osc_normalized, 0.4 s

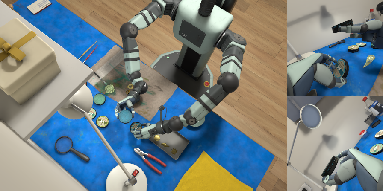R 705 21 137, 68 69 26, 71 -70 0, 38, tips 12 5 105, 13 73 105, 6 38 52, -8 36 47. L 682 89 30, 1 -62 -78, -97 19 -16, 44, tips 14 -12 105, 20 -76 106, 4 -61 103, -10 -61 102. Camera 1026 291 1291, -36 -21 -91, -62 78 6

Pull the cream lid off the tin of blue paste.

[0.003, 0.010, -0.002, 0.000, 0.000, 0.001, 0.44, 0.006, -0.001, 0.000, 0.000, 0.000, 0.000, 0.000, 0.000, 0.000, 0.000, 0.000, 0.000, 0.003, 0.010, -0.004, 0.000, 0.000, 0.001, 0.48, -0.007, 0.078, 0.024, 0.001, -0.033, 0.014, -0.006, -0.007, 0.012, 0.000, -0.003, 0.006]
